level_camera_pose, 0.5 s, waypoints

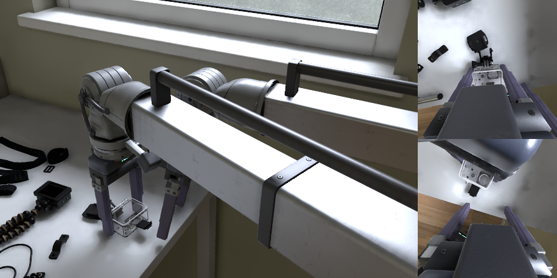R -58 489 556, -22 98 0, 25 5 97, 80. L -143 495 558, 0 100 0, 58 0 82, 59. Camera 510, 1 52 86, 100 -1 0
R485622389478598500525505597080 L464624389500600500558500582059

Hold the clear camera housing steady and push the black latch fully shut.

R481622391478598500525506597080 L464624389500600500558500581049
